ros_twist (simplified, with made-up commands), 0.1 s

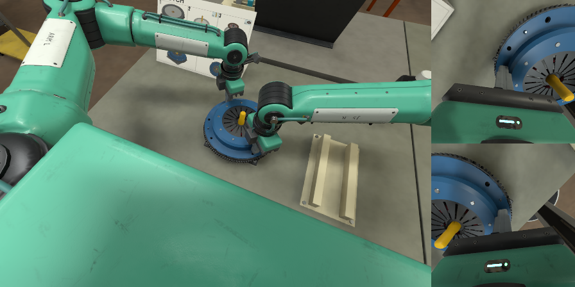R 397 10 891, -3 -1 -100, -74 -68 3, 0. L 552 163 891, 0 1 -100, -73 -68 -1, 0. Base. Camera 116 27 1397, 43 19 -88, 40 -92 0

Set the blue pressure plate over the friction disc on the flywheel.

right_twist: {linear: {x: -0.028, y: -0.022, z: 0.000}, angular: {x: 0.00, y: 0.00, z: 0.00}}
right_gripper: {position: 0.000}
left_twist: {linear: {x: 0.026, y: 0.028, z: 0.000}, angular: {x: 0.00, y: 0.00, z: 0.00}}
left_gripper: {position: 0.000}
cmd_vel: {linear: {x: 0.000, y: 0.000}, angular: {z: 0.00}}
